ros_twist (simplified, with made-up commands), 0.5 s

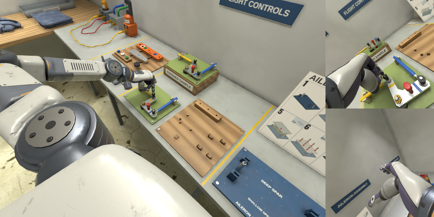R 478 -427 529, 94 20 -26, 29 -89 36, 96, tips 15 -12 123, 21 106 124, 4 106 125, -13 107 122, -28 104 102. L 427 512 82, 28 -15 -95, -94 15 -30, 0, tips 21 -44 80, 18 -47 124, 6 -43 74, -10 -40 66, -23 -38 59. Base. Head 49 50. Camera 100 58 604, 42 49 -77, 76 -65 0

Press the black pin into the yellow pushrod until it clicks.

right_twist: {linear: {x: 0.000, y: 0.000, z: 0.000}, angular: {x: 0.00, y: 0.00, z: 0.00}}
right_gripper: {position: 0.096}
right_thumb: {thumb_x: 0.000, thumb_y: 0.000, thumb_z: 0.000}
right_index: {index_x: 0.000, index_y: 0.000, index_z: 0.000}
right_middle: {middle_x: 0.000, middle_y: 0.000, middle_z: 0.000}
right_ring: {ring_x: 0.000, ring_y: 0.000, ring_z: 0.000}
right_little: {little_x: 0.000, little_y: 0.000, little_z: 0.000}
left_twist: {linear: {x: 0.001, y: -0.001, z: -0.026}, angular: {x: 0.00, y: 0.00, z: 0.00}}
left_gripper: {position: 0.000}
left_thumb: {thumb_x: 0.000, thumb_y: 0.000, thumb_z: 0.000}
left_index: {index_x: 0.000, index_y: 0.000, index_z: 0.000}
left_middle: {middle_x: 0.000, middle_y: 0.000, middle_z: 0.000}
left_ring: {ring_x: 0.000, ring_y: 0.000, ring_z: 0.000}
left_little: {little_x: 0.000, little_y: 0.000, little_z: 0.000}
cmd_vel: {linear: {x: 0.000, y: 0.000}, angular: {z: 0.000}}
head: {pan: 0.00, tilt: 0.00}
